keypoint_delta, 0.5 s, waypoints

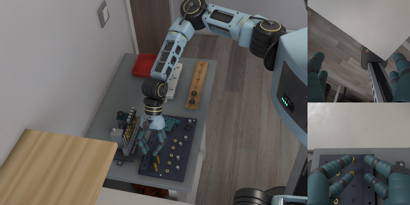R -120 983 690, -15 82 -55, -97 0 25, 19, tips 19 -17 131, 19 17 131, -19 17 131, -19 -17 131. L 103 787 252, 0 100 0, -35 0 94, 112, tips 19 66 131, 19 -66 131, -19 -66 131, -19 66 131. Base. Camera 1072, -8 73 68, 99 11 0

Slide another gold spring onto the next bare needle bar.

R514532491502499499502499499t500499500i500501500m500500500r500500500 L500500500500500500500500500 B500500500
